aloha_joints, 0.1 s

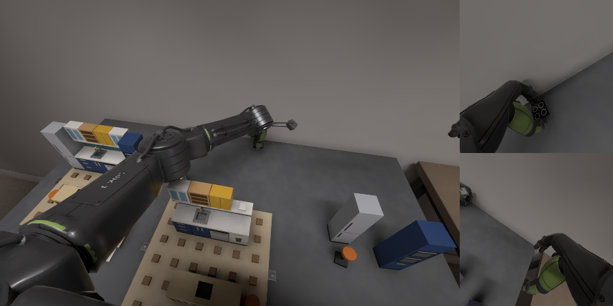R joints 115 80 -93 110 -97 76 -149, 464 -388 298, 1 1 -100, 100 0 1, 74, tips 15 3 124, 24 91 125, 6 91 125, -10 40 66, -21 39 60. L joints 72 1 -82 42 41 -58 57, 681 24 20, 0 0 -100, -100 -9 0, 34, tips 15 -22 124, 24 -71 125, 7 -71 125, -10 -41 60, -21 -40 55. Torso joints 456. Base. Head 12 47. Camera 102 14 575, 66 14 -73, 21 -98 0
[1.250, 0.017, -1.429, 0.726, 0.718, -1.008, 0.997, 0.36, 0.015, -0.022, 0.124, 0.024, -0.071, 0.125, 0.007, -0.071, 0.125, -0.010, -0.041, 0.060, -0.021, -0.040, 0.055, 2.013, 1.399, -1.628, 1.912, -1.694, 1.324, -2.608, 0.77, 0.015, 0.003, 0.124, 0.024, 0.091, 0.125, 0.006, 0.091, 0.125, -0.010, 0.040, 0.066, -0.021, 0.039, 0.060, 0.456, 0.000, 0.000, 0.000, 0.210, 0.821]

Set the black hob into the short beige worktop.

[1.270, 0.042, -1.445, 0.784, 0.733, -1.039, 1.019, 0.20, 0.015, -0.028, 0.123, 0.023, -0.069, 0.125, 0.007, -0.068, 0.125, -0.010, -0.041, 0.060, -0.021, -0.040, 0.054, 2.014, 1.399, -1.628, 1.913, -1.694, 1.324, -2.607, 0.77, 0.015, 0.002, 0.125, 0.024, 0.092, 0.126, 0.006, 0.091, 0.125, -0.010, 0.040, 0.066, -0.021, 0.039, 0.060, 0.456, 0.000, 0.000, 0.000, 0.210, 0.821]
